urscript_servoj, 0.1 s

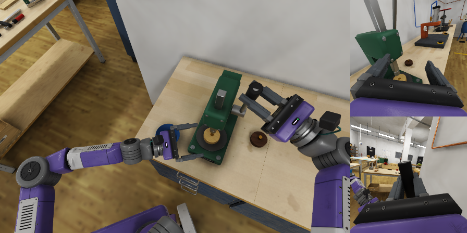R joints -25 -36 -71 96 56 78 57, 255 -494 489, 85 48 20, 39 -85 36, 27. L joints -1 86 68 104 47 -5 27, 282 -378 237, -16 -98 -10, -93 19 -32, 94. Torso joints 232. Camera 64 -272 855, 47 -10 -88, -34 -94 -8
servoj([-0.4321, -0.6312, -1.2469, 1.6670, 0.9781, 1.3625, 1.0009]) # right
rq_move(181) # right
servoj([-0.0202, 1.5079, 1.1946, 1.8068, 0.8263, -0.0916, 0.4771]) # left
rq_move(0) # left
set_torso([0.232])

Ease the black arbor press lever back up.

servoj([-0.3679, -0.5911, -1.2104, 1.7014, 1.0703, 1.2341, 1.0608]) # right
rq_move(253) # right
servoj([-0.0422, 1.5507, 1.1502, 1.7511, 0.8634, -0.1598, 0.5227]) # left
